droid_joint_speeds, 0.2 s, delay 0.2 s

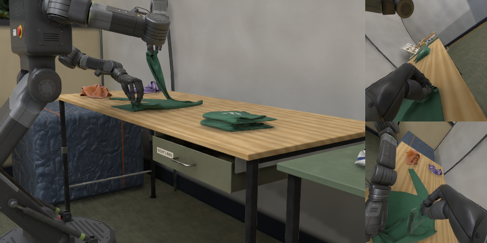R joints 75 25 -60 93 82 -76 -11, 485 -6 1042, -1 0 -100, 31 95 0, 0, tips 16 40 125, 22 52 126, 7 52 126, -12 47 122, -27 49 110. L joints 51 32 -84 105 69 -23 -18, 357 -74 830, 7 -40 -91, -16 90 -41, 0, tips 15 -38 124, 21 -51 126, 3 -49 125, -12 -47 122, -27 -49 109. Torso joints 321. Base. Camera -466 -1696 1062, 54 82 -18, 83 -55 0

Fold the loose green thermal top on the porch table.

[-0.08, -0.16, -0.10, -0.08, -0.19, 0.14, 0.05, 1.00, 0.000, 0.000, 0.000, 0.000, 0.000, 0.000, 0.000, 0.000, 0.000, 0.000, 0.000, 0.000, 0.000, 0.000, 0.000, 0.02, 0.07, -0.11, -0.04, 0.36, 0.20, -0.36, 1.00, 0.000, 0.000, 0.000, 0.000, 0.000, 0.000, 0.000, 0.000, 0.000, 0.000, 0.000, 0.000, 0.000, 0.000, 0.000, 0.000, 0.000, 0.000, 0.00]
